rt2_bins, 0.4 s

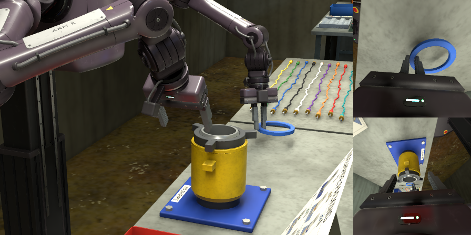R 395 -155 258, 0 57 -82, -100 0 0, 85. L 417 469 59, 13 -22 -97, 86 52 0, 13. Camera 746 -1100 583, -35 89 -30, 93 36 0

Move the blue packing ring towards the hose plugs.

0 128 128 128 128 128 128 58 118 148 109 128 128 128 255
